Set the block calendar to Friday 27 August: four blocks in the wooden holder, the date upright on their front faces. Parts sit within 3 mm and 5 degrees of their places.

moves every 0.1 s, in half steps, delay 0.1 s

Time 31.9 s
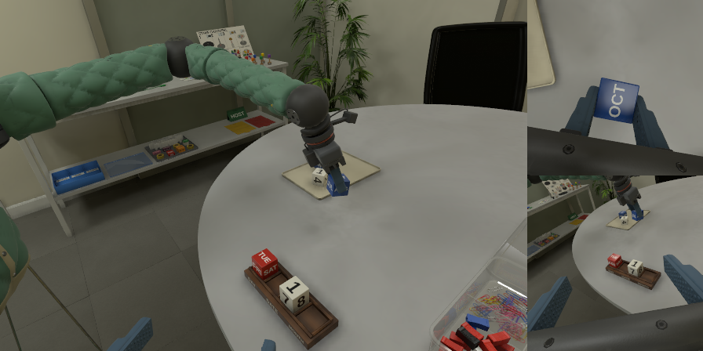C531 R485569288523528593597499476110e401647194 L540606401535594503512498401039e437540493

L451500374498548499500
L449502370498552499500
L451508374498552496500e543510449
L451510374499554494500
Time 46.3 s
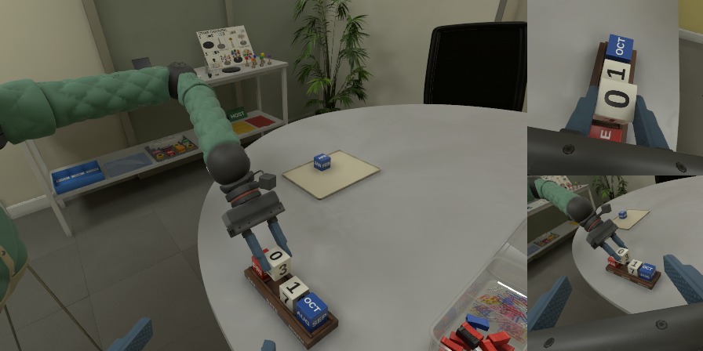C531 R485569288523528593597499476110e401647194 L502615352540571442417500444039e431559499

L500538500e506524492
L499530502e505514496
L498522503
L498516503
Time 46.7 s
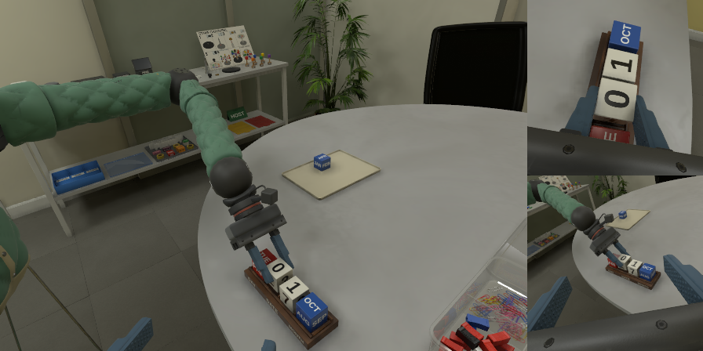C531 R485569288523528593597499476110e401647194 L503623352541570442417501444039e432563498

L497506501
L497504501500500500515
hold
hold
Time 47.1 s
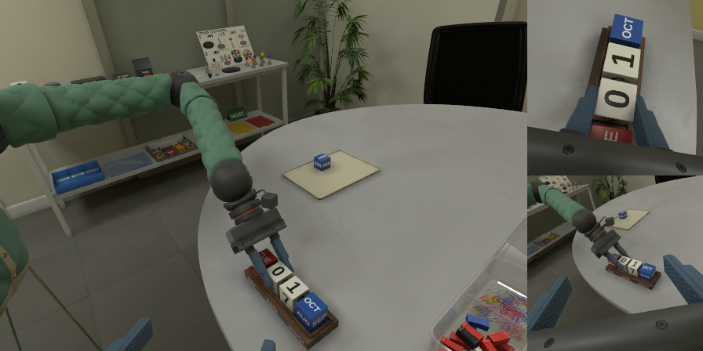C531 R485569288523528593597499476110e402648194 L503625352541570442417501444039e431565498

hold
hold
hold
L497488501
L497476501
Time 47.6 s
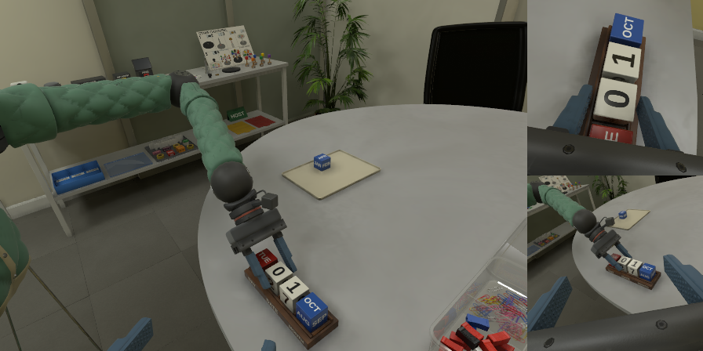C531 R485569288523528593597499476110e402648194 L503625352540570442417501444054e432565498

L497452501503502499500
L494430498508504498500e512452493
L487406494519510493500e520420487
L477398487528516490536e529404474
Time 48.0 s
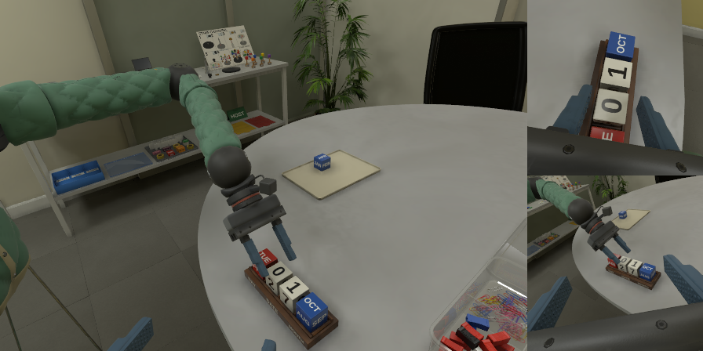C531 R485569288523528593597499476110e402648194 L502614351540572444416504446054e432559498

L466396480539522488500e538394460
L455404470544526488500e544388445
L446422466547530488500
L441442463548534489500
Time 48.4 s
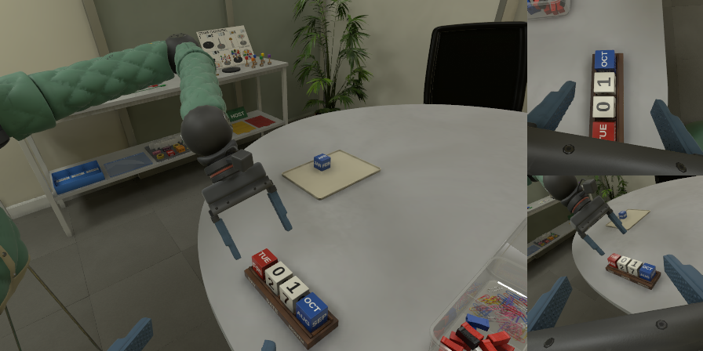C531 R485569288523528593597499476110e401648194 L495594347539582459410524464090e439538491

L444470468545536489500
L451484470542536492500
L464498481532526495500
L479500488520518499500e519470460
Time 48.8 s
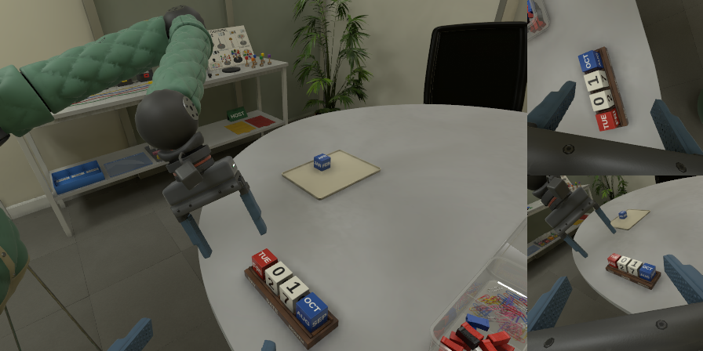C531 R485569288523528593597499476110e402647194 L485589340537590476407537497090e447520477

Le509488479
L494498501
L496498502500500500500
hold
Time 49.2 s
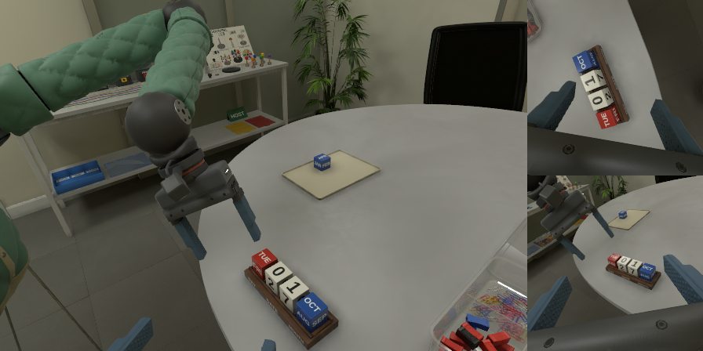C531 R485569289523528593597499476110e402647194 L483589339536591480407537504090e449515473

hold
hold
hold
hold
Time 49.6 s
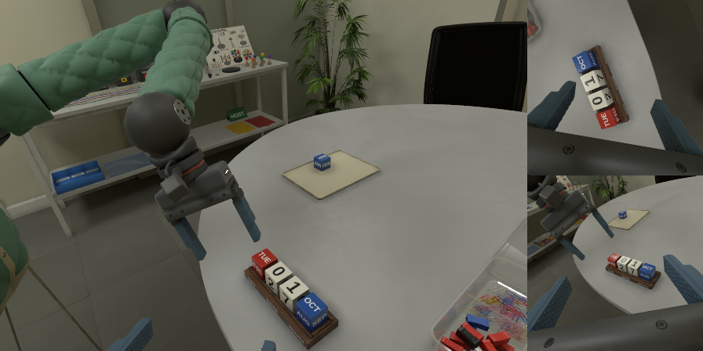C531 R485569288523528593597499476110e402647194 L483589339536591480407537504090e449515472

hold
hold
hold
hold
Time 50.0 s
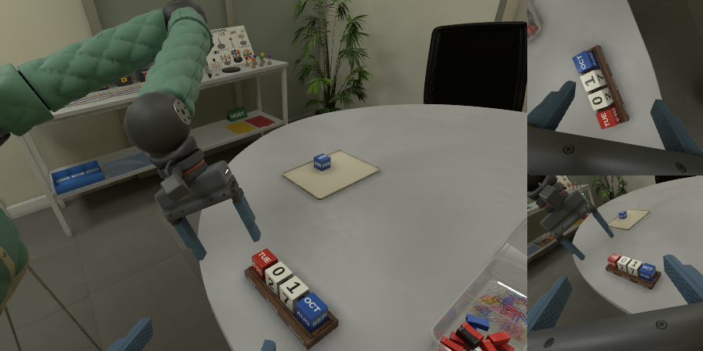C531 R485569288523528593597499476110e402647194 L483589339536591480407537504090e449515472

hold
